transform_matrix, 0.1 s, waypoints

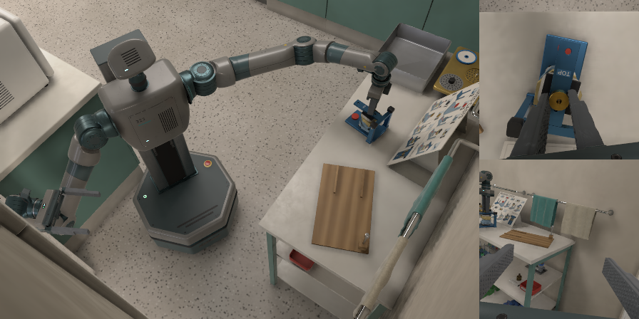R 392 -349 298, 56 82 -8, 83 -56 3, 128. L 469 800 133, 0 0 -100, -54 84 0, 26. Base. Camera 1214 -121 1551, -49 20 -85, 49 87 -8
right matrix: 0.021 0.827 0.562 0.392 0.086 -0.561 0.823 -0.349 0.996 0.031 -0.082 0.298; gripper: 0.128
left matrix: -0.845 -0.535 0.002 0.469 -0.535 0.845 0.003 0.800 -0.004 0.001 -1.000 0.133; gripper: 0.026
base: 0.000 0.000 0.000

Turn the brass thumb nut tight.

right matrix: 0.020 0.827 0.562 0.392 0.084 -0.561 0.823 -0.351 0.996 0.031 -0.081 0.297
left matrix: -0.848 -0.530 0.004 0.469 -0.530 0.848 0.003 0.799 -0.005 0.000 -1.000 0.133; gripper: 0.043
base: 0.000 -0.001 0.000
